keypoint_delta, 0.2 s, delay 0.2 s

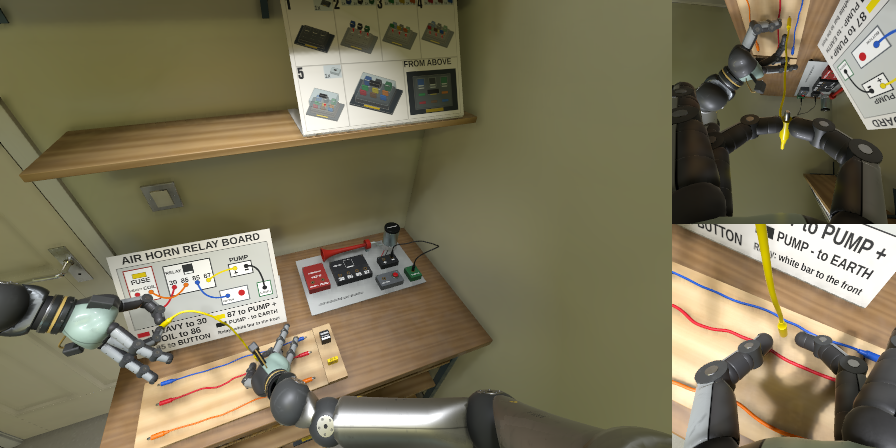R -198 739 320, -49 64 59, 69 -12 71, 21, tips 0 -20 145, 23 102 129, 0 19 146, -23 102 130. L -342 509 286, 70 67 24, -32 -1 95, 4, tips 0 13 129, 23 -88 141, 0 -8 131, -23 -77 145. Base. Camera 792, 0 64 77, 100 0 0

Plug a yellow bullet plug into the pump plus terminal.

R489505511495500497501500504t500500501i500502498m500500501r500501500 L500500500501500496498500505t500496498i500499500m500507496r500500500 B500500500
